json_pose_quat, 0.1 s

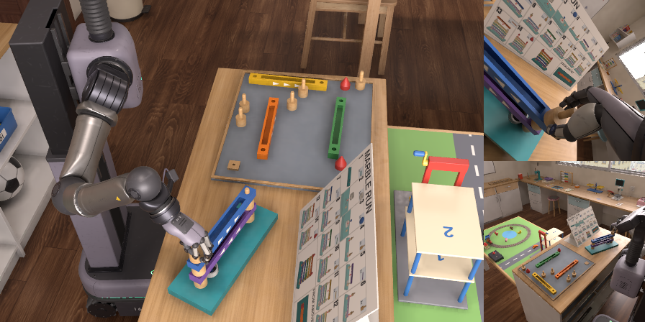R 310 -577 972, 0 0 -100, 85 -52 0, 36, tips 14 15 105, 17 65 106, 3 63 106, -9 34 56. Base. Camera 436 -1287 1961, -2 70 -71, 100 -1 -3
{"arm": {"position": [0.310, -0.577, 0.972], "rotation": [0.000, -0.872, -0.490, -0.001], "gripper": 0.036, "thumb": [0.014, 0.015, 0.105], "index": [0.017, 0.065, 0.106], "middle": [0.003, 0.063, 0.106], "ring": [-0.009, 0.034, 0.056]}, "base": [0.000, 0.000, 0.000]}

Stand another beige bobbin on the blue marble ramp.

{"arm": {"position": [0.310, -0.576, 1.004], "gripper": 0.044, "thumb": [0.013, 0.010, 0.104], "index": [0.018, 0.068, 0.105], "middle": [0.003, 0.068, 0.105]}}
